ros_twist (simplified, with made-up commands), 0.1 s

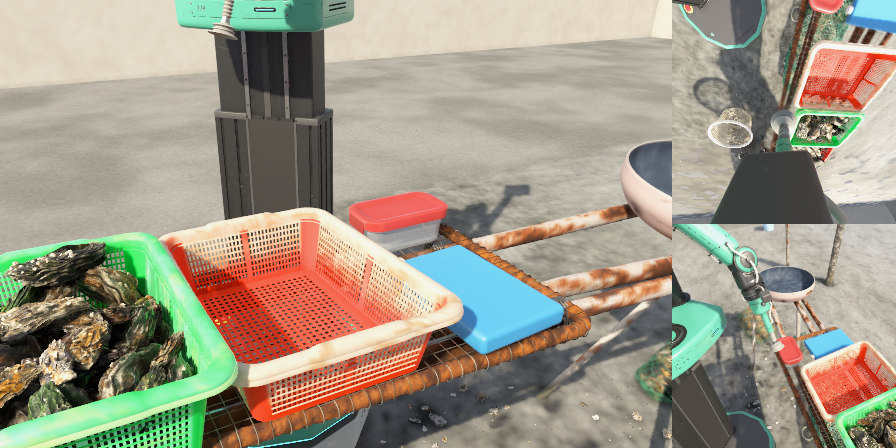R 366 141 356, 33 -12 -94, 49 87 6, 40. Camera 1137 578 449, -86 -29 -42, -32 95 0

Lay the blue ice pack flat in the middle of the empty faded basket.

twist: {linear: {x: 0.029, y: 0.225, z: -0.100}, angular: {x: 0.41, y: 0.02, z: 0.02}}
gripper: {position: 0.040}
